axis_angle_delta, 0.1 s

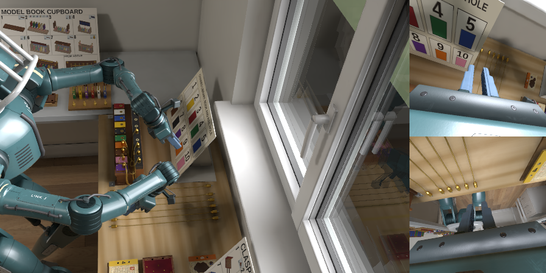R 428 -87 101, -62 -10 -78, 20 -98 -3, 17. L 578 120 213, 54 7 -84, 27 -96 9, 17. Base. Camera 591 -1016 1349, 5 72 -69, 100 1 8

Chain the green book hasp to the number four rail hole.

right position: -0.1 0.1 -4.5; rotation: -0.41 0.89 -0.20 5.0
left position: 1.4 -0.8 -0.3; rotation: 0.55 -0.64 -0.54 8.4
